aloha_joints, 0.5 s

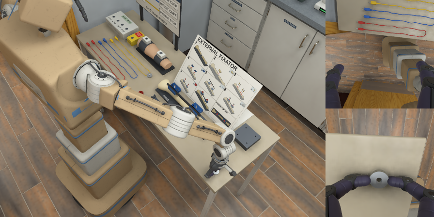R joints 74 73 -122 49 -47 25 -94, 243 -692 -3, 0 0 -100, -99 15 0, 26, tips 0 -22 129, 0 20 129. L joints 146 41 -118 126 -75 38 -100, 299 281 327, 0 0 -100, 0 -100 0, 126, tips 0 75 146, 0 -74 147. Torso joints 590. Base. Camera -283 -868 1215, 42 40 -82, 69 -73 0
[2.543, 0.717, -2.065, 2.205, -1.312, 0.671, -1.746, 1.00, 0.000, 0.075, 0.146, 0.000, -0.074, 0.147, 1.289, 1.271, -2.133, 0.860, -0.823, 0.433, -1.633, 0.20, 0.000, -0.022, 0.129, 0.000, 0.020, 0.129, 0.590, 0.000, 0.000, 0.000]

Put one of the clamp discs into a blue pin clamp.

[2.543, 0.720, -2.067, 2.205, -1.313, 0.670, -1.749, 1.00, 0.000, 0.075, 0.146, 0.000, -0.074, 0.147, 1.487, 1.354, -2.065, 1.127, -1.027, 0.221, -1.581, 0.09, 0.000, -0.016, 0.127, 0.000, 0.012, 0.127, 0.590, 0.000, 0.000, 0.000]
